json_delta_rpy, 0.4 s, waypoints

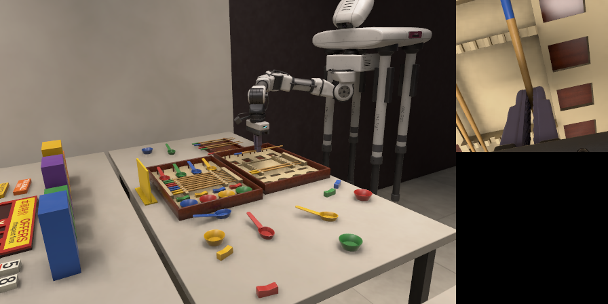R 833 16 78, -1 0 -100, -19 -98 1, 6. Base. Camera 1748 1029 492, -57 -77 -30, -79 61 -4

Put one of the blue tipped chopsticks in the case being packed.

{"arm": {"position": {"x": 8.0, "y": 79.5, "z": -14.0}, "rotation": {"roll": 0.1, "pitch": 0.2, "yaw": 0.5}, "grip": 0.00}}
